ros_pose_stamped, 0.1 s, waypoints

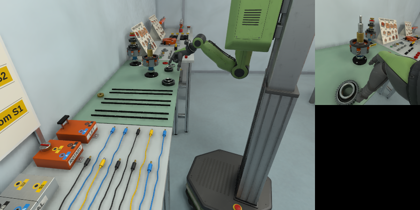R 457 -179 900, 32 34 -88, 80 -60 5, 69, tips 15 -10 124, 15 103 125, 7 44 74, -10 40 66. Base. Camera 16 907 1303, 40 -76 -51, -90 -44 -4
pose: {position: {x: 0.4566, y: -0.1794, z: 0.8997}, orientation: {x: -0.866, y: -0.438, z: -0.225, w: 0.084}}
gripper: {position: 0.0690}
thumb: {thumb_x: 0.0149, thumb_y: -0.0104, thumb_z: 0.1235}
index: {index_x: 0.0155, index_y: 0.1035, index_z: 0.1245}
middle: {middle_x: 0.0066, middle_y: 0.0436, middle_z: 0.0739}
ring: {ring_x: -0.0098, ring_y: 0.0405, ring_z: 0.0657}
base: {forward: 0.0000, left: 0.0000, turn_left: 0.000}

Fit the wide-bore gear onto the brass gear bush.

pose: {position: {x: 0.4442, y: -0.1592, z: 0.8689}, orientation: {x: -0.860, y: -0.451, z: -0.214, w: 0.105}}
gripper: {position: 0.0689}
thumb: {thumb_x: 0.0150, thumb_y: -0.0105, thumb_z: 0.1240}
index: {index_x: 0.0150, index_y: 0.1040, index_z: 0.1241}
middle: {middle_x: 0.0066, middle_y: 0.0436, middle_z: 0.0740}
ring: {ring_x: -0.0098, ring_y: 0.0407, ring_z: 0.0649}
